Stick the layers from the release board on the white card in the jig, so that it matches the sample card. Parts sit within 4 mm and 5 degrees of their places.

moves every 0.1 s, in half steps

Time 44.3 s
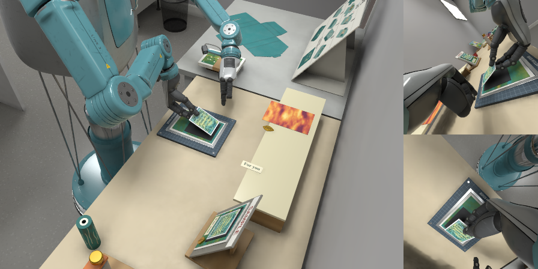C547 R504676438581544461460590520000t515541625i524553626m507554626e461621387 L528675451499591459502541591000t521456580i517452624m506457574e494618548

L494500489
L487502475
R500504498502500502500 L475504454502500498500
R500508498503500505500 L464506437
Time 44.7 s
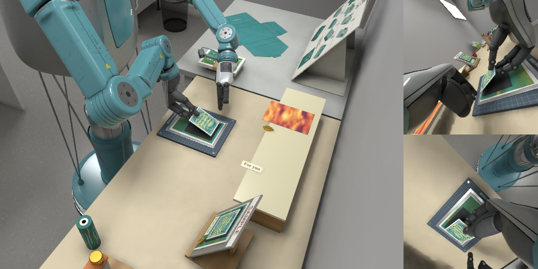C547 R504676438580545462459589520000t515541625i524553626m507554626e461621387 L524676444499591459503541591000t521456580i517452624m506457574e493618544

R500512498503502505500 L458510426e495498444
R500514498501502504500 L459518430e488502440
Rt500506498i500498499m499496498 L473526454e481510451
L488532481
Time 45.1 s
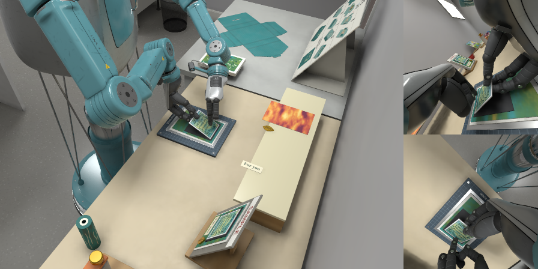C547 R504679437579548461457588522000t515541625i524554626m506554626e461621387 L517680432499592460503540591000t521456580i517452624m506457574e491619533

L499528496
R500500500t500505498m500497498 L500520500
Rt500501500i500499500m500499500 L500510500i499496502
Rt500499500i499500500m500501500
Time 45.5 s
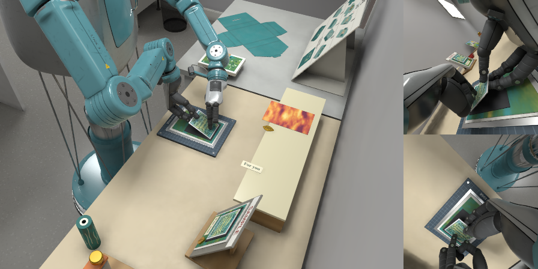C547 R504679437579548461457588522000t515540625i525554626m506554626e461621387 L517683432499591459503541591000t521456580i517450625m506457574e488621530

Rt500498500i500501500m500501500
Rt500498500i500502500m500502500 Li500501500
Rt500497500i500503500m500502500
Rt500494500i500506500m500506500 Li501503499
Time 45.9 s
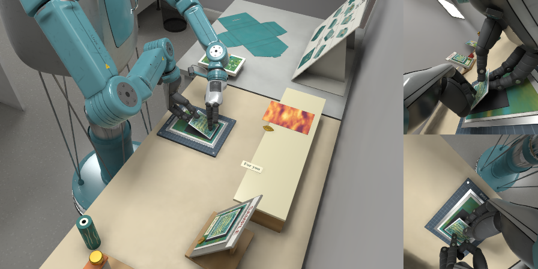C547 R504679437579548461457588522004t515538625i524557626m506557626e461621387 L517683432499591459503541591000t521456580i517449625m506457574e488621530

Rt500493500i500507499m500507499 Li501505498
Rt500495500i499506499m500507499
Ri499504499 Li500502499
R500500500502500502500 L500504502
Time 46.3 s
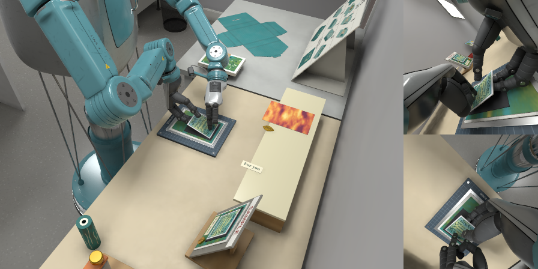C547 R504679437579548461457588522018t515532625i524564625m506565625e461621387 L517683432499591459503541591000t521456580i517451624m506457574e488621530

R500502500507500514500m500499500 L500506502
R502502498513500527500i500499500m500497500 L502506502i499500500
R504502499516500534500i500498500 L502506500i501505498
R504502499516500534500i500497500m500496500 L502508500i500501500
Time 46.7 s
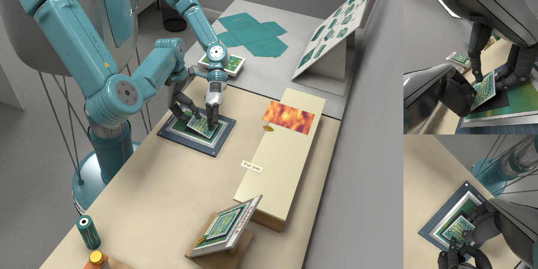C547 R504680437568565466442576529017t515532625i524564625m506564626e462619385 L517684432499591459502541591000t521456580i517452624m506457574e488621529

R502504498516500534500i500497500 Le505494495
R502502498514500529500 L502508502i500501499
R500502500511500518500i500497500 Li501504498
R495502503m501499499 Li501504498
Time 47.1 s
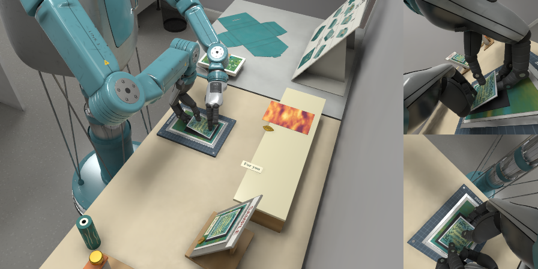C547 R504681437556579473430562535015t515532625i524562625m506561626e464617384 L518684432499591459503541591000t521456580i517452624m506457574e488620529

R493500503 Li501506498
R493498505 Li500502499
R493498505 L499508504i501507497
R493500505 L499510504i501505498
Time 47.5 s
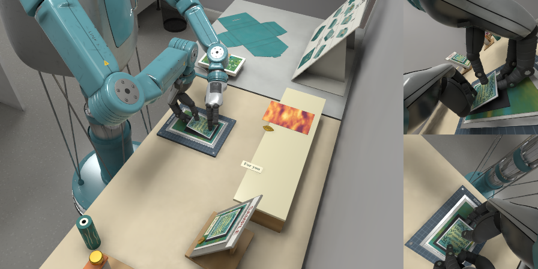C547 R503681438556579473430562535014t515532625i524561625m507561625e463617384 L518684431499591459503541591000t521456580i517453624m506457574e488620528

R493500503m499500500
R493498503 L499512506i502510496
R491496504i500500499m499501500 Li501507497
R491496504
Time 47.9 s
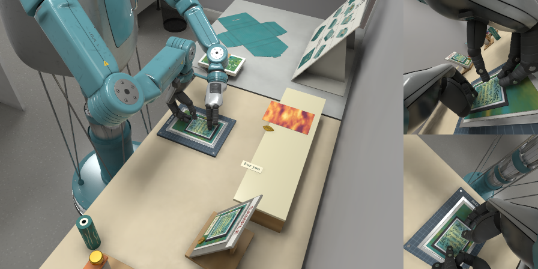C547 R501680439556578473430562535014t515532625i524560625m506562625e463617384 L517684432499591459503541591000t521456580i518456623m506457574e488621528

R493498503i500501500m501500500 Li500505498
R498500502m500499500 Li501504498
hold
hold
R499496496502502502500 L501508504i501505498
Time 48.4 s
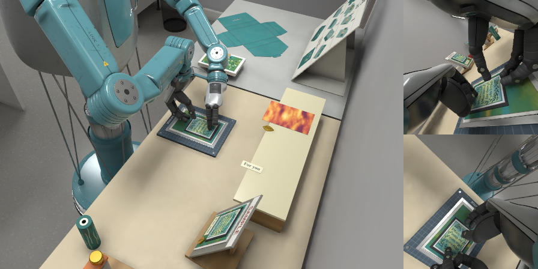C547 R500680439556578473430562535014t515532625i524561625m506561625e463617385 L517684432499591459502541591000t521456580i518456623m506457574e488621528

R498488491504508503500 L501510504
R497476485508516502500 Li501506497
R496468479509522504500 Li501506497
R493460472513528505500
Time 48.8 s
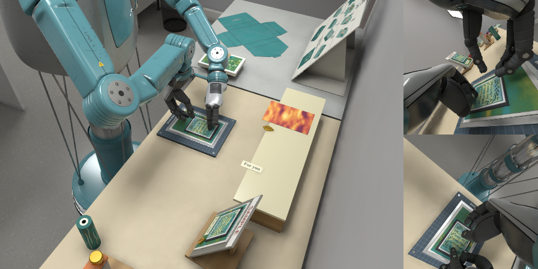C547 R499676436551581471432559545014t515532625i524561625m506561625e461615381 L518684431499591459502541591000t521456580i519457623m506457574e488621528

R492456470513530505500 Li501507496
R492458470513530505500
R495464474511526504500 Li500510495
R496474481509520504500 Li498505498
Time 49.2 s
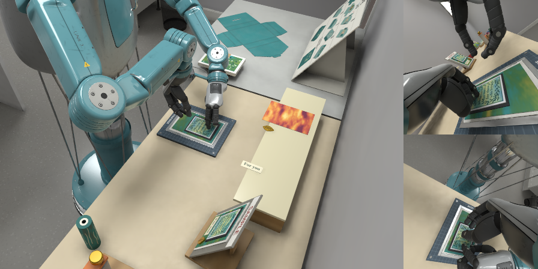C547 R497667430542585469442551563014t515532625i524561625m506561625e456611373 L517684431499591459502541591000t521456580i521461620m506457574e488621528

R498484487505512503500 Li499504498
Li501503499
R502498498500502500500 Li502505498
Li502504498
